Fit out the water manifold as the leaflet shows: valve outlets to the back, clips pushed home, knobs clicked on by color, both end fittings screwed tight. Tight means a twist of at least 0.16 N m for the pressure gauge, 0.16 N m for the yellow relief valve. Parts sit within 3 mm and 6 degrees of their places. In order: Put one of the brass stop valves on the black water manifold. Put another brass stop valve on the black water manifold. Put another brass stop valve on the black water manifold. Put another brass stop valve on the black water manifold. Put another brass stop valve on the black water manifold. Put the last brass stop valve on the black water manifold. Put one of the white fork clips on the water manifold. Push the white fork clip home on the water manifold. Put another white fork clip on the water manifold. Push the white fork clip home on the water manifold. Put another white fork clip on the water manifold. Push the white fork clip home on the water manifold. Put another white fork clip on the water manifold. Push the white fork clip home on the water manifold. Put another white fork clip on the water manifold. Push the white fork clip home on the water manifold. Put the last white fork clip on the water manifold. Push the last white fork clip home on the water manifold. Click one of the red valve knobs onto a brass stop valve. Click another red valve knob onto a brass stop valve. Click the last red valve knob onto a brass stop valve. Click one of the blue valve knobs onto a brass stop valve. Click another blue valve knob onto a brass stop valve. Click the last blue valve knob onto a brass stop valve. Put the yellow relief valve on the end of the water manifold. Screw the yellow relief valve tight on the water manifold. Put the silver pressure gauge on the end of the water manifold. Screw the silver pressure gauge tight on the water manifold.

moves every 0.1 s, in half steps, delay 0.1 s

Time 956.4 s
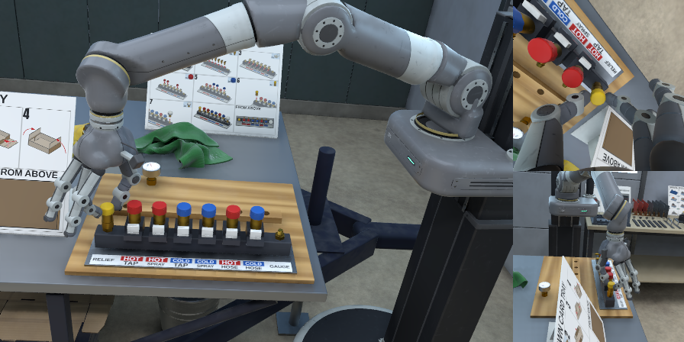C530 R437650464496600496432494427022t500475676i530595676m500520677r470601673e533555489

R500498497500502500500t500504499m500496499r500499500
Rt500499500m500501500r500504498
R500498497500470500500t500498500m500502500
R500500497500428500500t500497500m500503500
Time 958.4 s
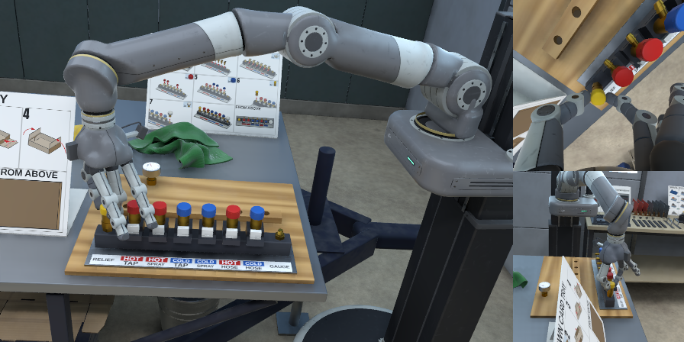C530 R437650464504600495560494420022t500475676i530619661m500521677r470620661e528564494

R500498500500594500500i500492506r500492506
R502498499500594500500i500492505r500492505
R502498499498594501500i500492505r500492505
R500498500498594501500i500492505r500492505
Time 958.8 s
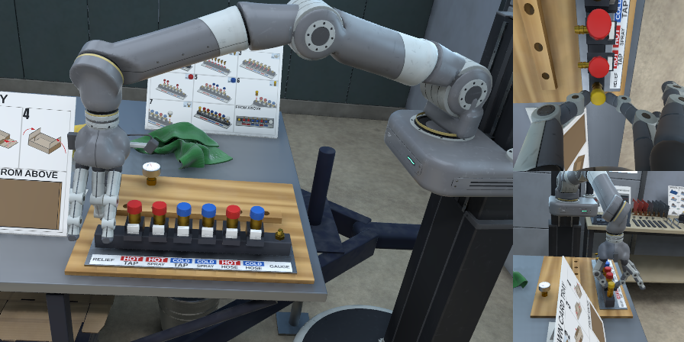C530 R437650464500600494491494401022t500475676i530610668m500521677r470611668e530558492

R502498499500592500500t500509497i500493504m500488496r500493504
R500498497500568500500t500504499i500499500m500495498r500499500
R500498497500532500500t500499500i500505497m500501500r500504497
R500498497500480500500t500498500m500502500
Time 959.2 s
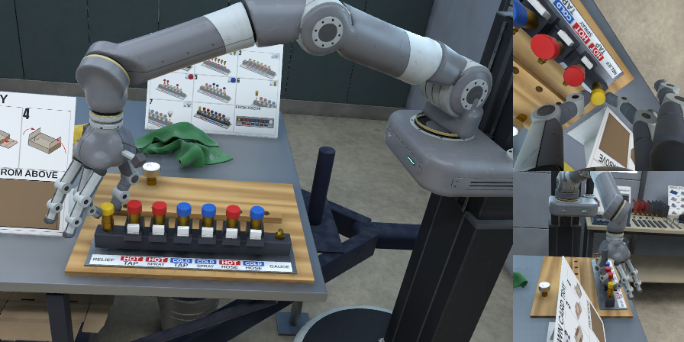C530 R437650464496600495433494426023t500475676i530602673m500521677r470602672e532555489

R500500497500430500500t500497500i500504498m500503500r500504498
R500500500500408500500
R498500501500404500500
R498500501500404500500
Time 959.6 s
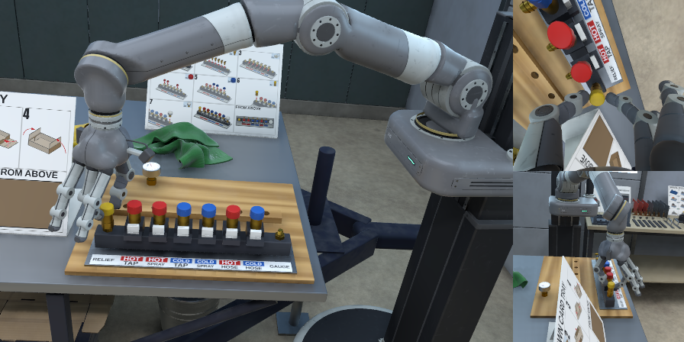C530 R437650463498600494467494406029t500472676i530608669m500524678r470608669e531556491

R500500500500406500500
R501500502500408500500i500503498m500501500r500503498
R501500502500406500500
R500502500499406498500i500508494m500501500r500509494e487536513
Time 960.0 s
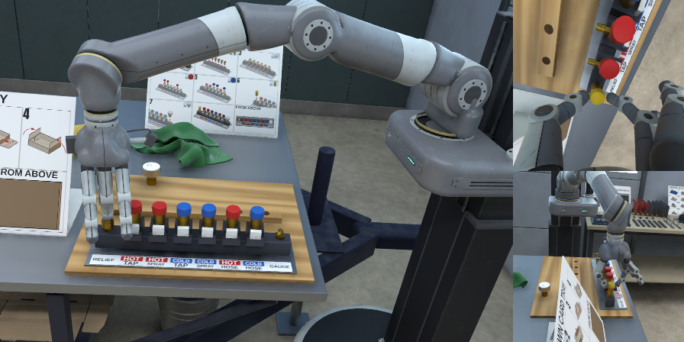C530 R437650464502600494538494408030t500471676i530609669m500524678r470609669e529561494

R499500498500418500500t500506500i500515489m500496501r500515489e485534520
R500500503500450500500
R501498502500480500500m500495500
R502500499t500501499m500498499
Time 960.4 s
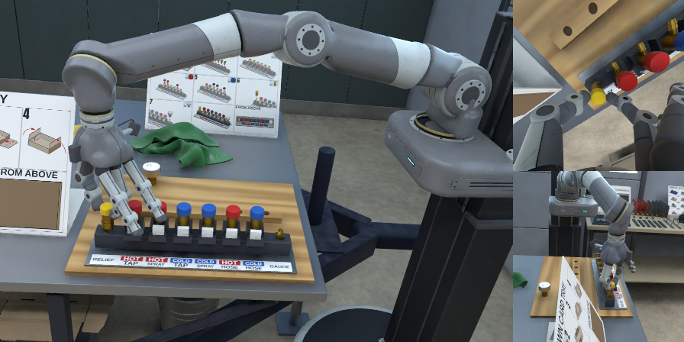C530 R437650464505600496583494444025t500474676i530623659m500523679r470623659e526566498

R500502497502512499500t500504498i500500499m500492497r500499501
R502502499502548499500t500508497i500496503m500487495r500495504e506488485
R500500500500580500500t500510497i500493506m500485495r500491508e514470476
R500498500498594501500t500510497i500493506
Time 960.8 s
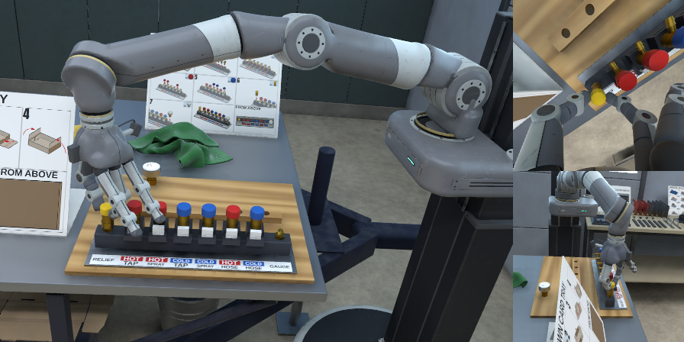C530 R437650464505600496574494433023t500475676i530620661m500521678r470623659e527566496

R500498500500596500500i500494504r500492506
R500500500500594500500i500495504r500492506
R500500500500594500500i500495503r500492506
R500498500500594500500i500494504r500492505
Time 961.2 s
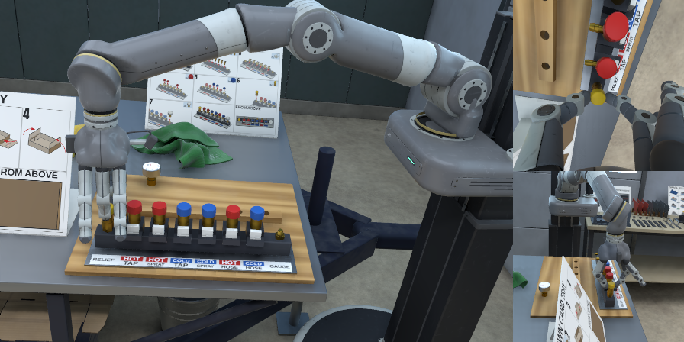C530 R437650464501600494511494401022t500475676i530611668m500520678r470613667e529560493

R500498500500594500500r500497502
R502500499501592502500i500495503
R500500497501568502500i500498501r500498501
R499498498498530501500
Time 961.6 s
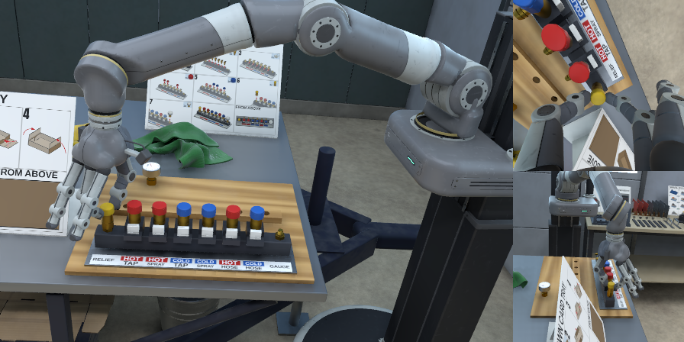C530 R437650464497600495443495418022t500475676i530605672m500520678r470607671e532556490

Ri500498501r500498501
Rr500497501
Rm500488496r500497501
R499500498500502500500t500505499i500499500m500494498r500499500
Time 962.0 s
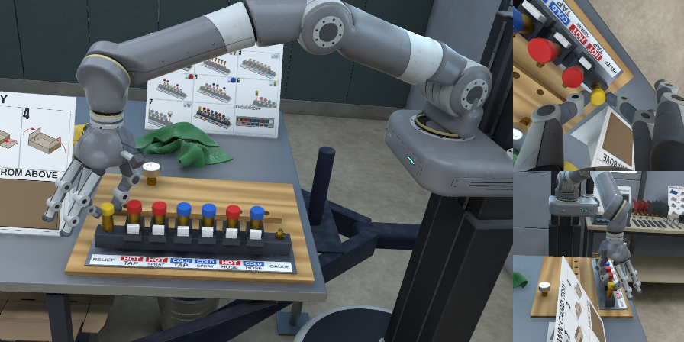C530 R437650464496600495432494427022t500475676i530603673m500520678r470604672e532555489

R500500497500506500500t500499500i500501499m500501500r500502499
R500500497500482500500t500498500i500502499m500502500
R500500497500446500500t500497500m500503500
R500500500500424500500t500497500m500503500
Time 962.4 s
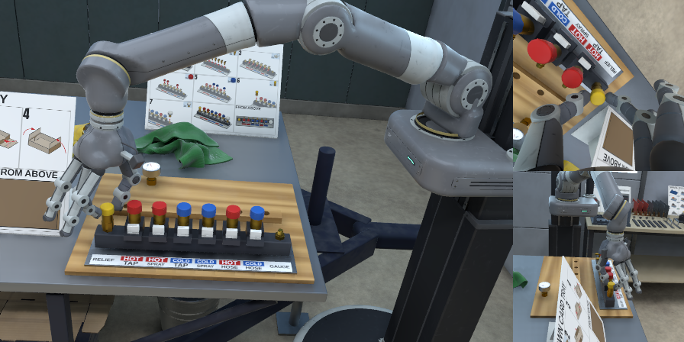C530 R437650464496600495435494425025t500473676i530603673m500522678r470604672e532555489

R498500501500418500500t500501499i500505497m500499500r500506497
R498500501500436500500t500501500i500521484m500495500r500521485
R500500503500468500500m500495500
R500500500500488500500m500495500
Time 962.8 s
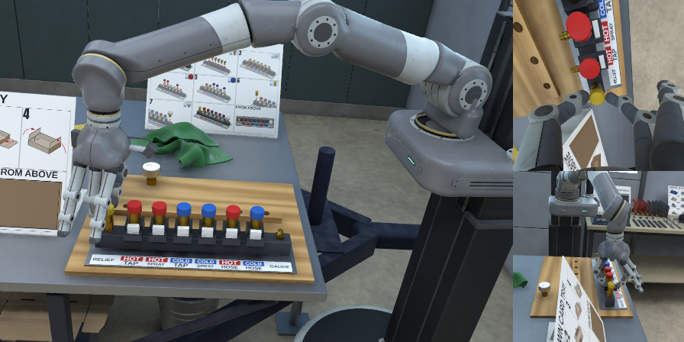C530 R437650464499600494484494402027t500472676i530610669m500522678r470612668e530557493

Rt500506498i500504496m500492497r500504496
R500500500500516500500t500515495i500495504m500479491r500499501
R501500502500538500500t500524490i500493506m500467483r500494505
R501500502500550500500t500524490i500492506m500466482r500492506
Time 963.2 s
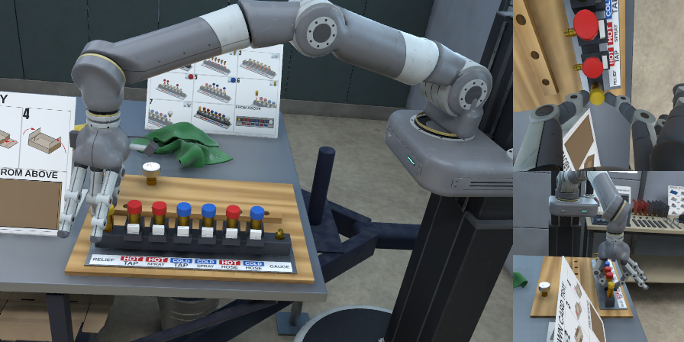C530 R437650463499600494484494401022t500473676i530622658m500519678r470621660e530557493

R500498500500556500500t500524490i500492506m500465482r500491507
R500498500500556500500i500492505r500492506
R500498500500554500500i500492505r500492505
R502498499500540500500i500492505r500496502
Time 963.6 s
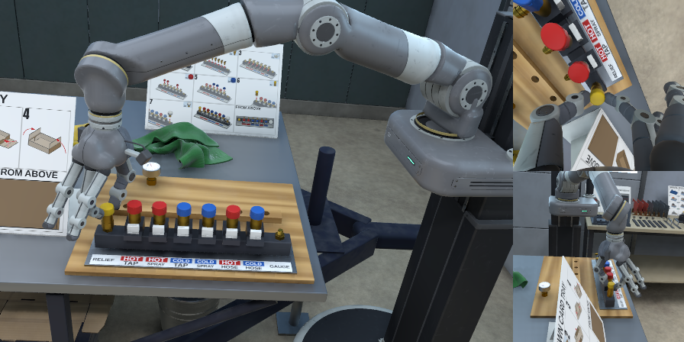C530 R437651464497600495447494416020t500475675i530612666m500519677r470612667e532556491

R502498499500518500500i500492505r500498501
Ri500493504r500495503
Ri500493504r500493504
Rt500522491i500494503m500466483r500495503
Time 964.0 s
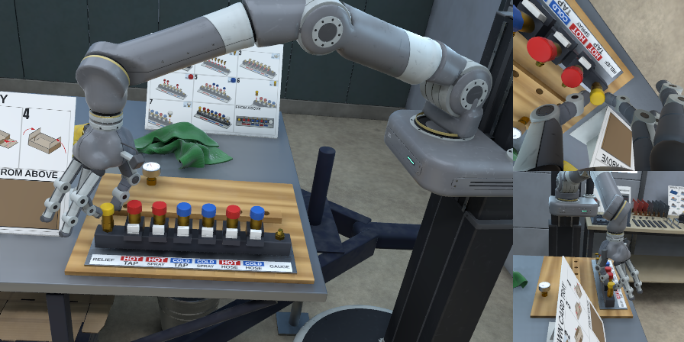C530 R437650464496600495433494426020t500475675i530603672m500519677r470607671e532555489

R500498500499502498500t500511497i500499501m500483494r500501500
R500498500496502495500t500499500i500504498m500500501r500505497
R500498500495502494500t500498500m500501500
Rt500497500m500502500
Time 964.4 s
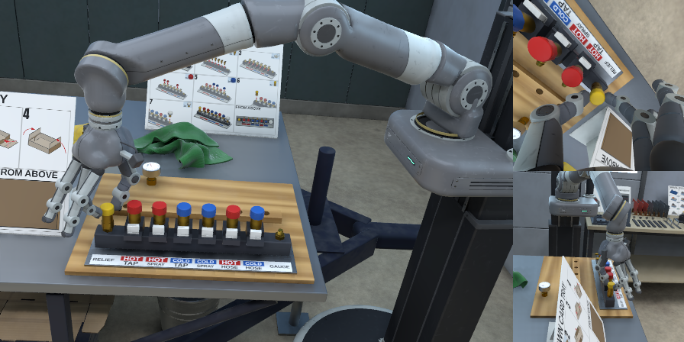C530 R437650464498600494433494426022t500474676i530600673m500519678r470605672e531556490

R500492500t500498499i500501499m500503499
R500476500t500501499m500500499
R502448509t500492500i500507496m500510500r500506496
R506418523t500487501i500514491m500516501r500512492
